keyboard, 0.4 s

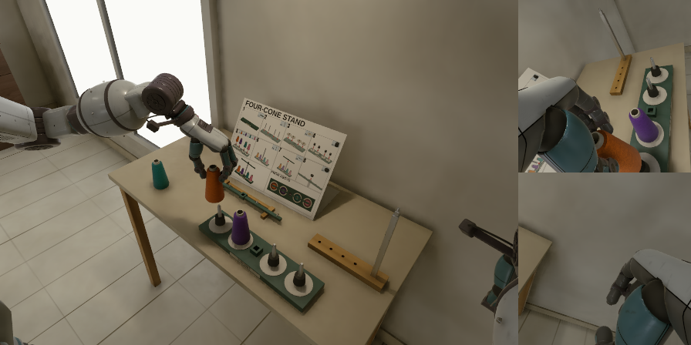R 458 548 344, 0 100 -1, 79 1 61, 20, tips 24 30 133, 25 87 135, 9 54 93. L -123 566 723, -1 100 -3, -100 0 8, 32, tips 22 -32 153, 33 -85 154, 9 -84 154. Base. Camera 789, 1 61 79, 100 -1 0

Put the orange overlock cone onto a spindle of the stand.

L> d9 f8 s8 x14
